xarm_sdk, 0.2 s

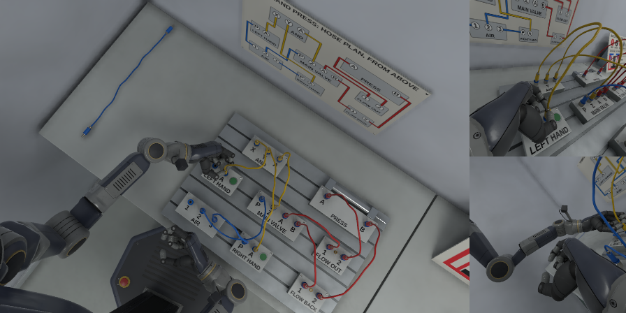R 191 5 148, -29 96 -3, 91 28 29, 13, tips 17 27 106, 18 67 108, 6 43 74, -10 40 66, -21 39 60. L 453 -68 65, -26 -70 -66, -93 36 -1, 1, tips 21 -35 107, 19 -57 108, 6 -45 63, -10 -43 56, -22 -42 51. Base. Camera 286 -169 1237, 18 8 -98, 42 -91 0
right.set_servo_cartesian([191.2, 4.9, 148.3, 95.4, -73.0, -168.5])
right.set_gripper_position(118)
right.move_thumb(17.4, 26.9, 106.4)
right.move_index(17.6, 67.1, 107.9)
right.move_middle(6.4, 43.3, 74.3)
right.move_ring(-9.9, 40.1, 65.7)
right.move_little(-21.4, 39.0, 59.8)
left.set_servo_cartesian([453.1, -68.1, 64.5, -179.1, -48.3, -111.8])
left.set_gripper_position(9)
left.move_thumb(21.0, -34.7, 106.9)
left.move_index(18.6, -57.1, 107.5)
left.move_middle(6.4, -44.5, 62.7)
left.move_ring(-9.9, -42.9, 55.6)
left.move_little(-22.4, -42.2, 50.5)
base.move(0.0, 0.0, 0.0)

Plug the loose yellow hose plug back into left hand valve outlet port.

right.set_servo_cartesian([191.2, 5.1, 148.4, 95.4, -73.0, -168.5])
right.set_gripper_position(119)
right.move_thumb(17.6, 26.9, 106.4)
right.move_index(17.6, 67.0, 108.0)
right.move_middle(6.4, 43.3, 74.4)
right.move_ring(-10.0, 40.0, 65.7)
right.move_little(-20.7, 39.1, 59.2)
left.set_servo_cartesian([447.7, -68.9, 59.9, -180.0, -48.3, -111.3])
left.set_gripper_position(0)
left.move_thumb(22.1, -59.1, 91.3)
left.move_index(24.3, -34.8, 89.9)
left.move_middle(6.4, -44.1, 63.4)
left.move_ring(-9.9, -43.0, 55.4)
left.move_little(-21.3, -41.8, 51.3)
base.move(-0.1, 0.2, 0.0)
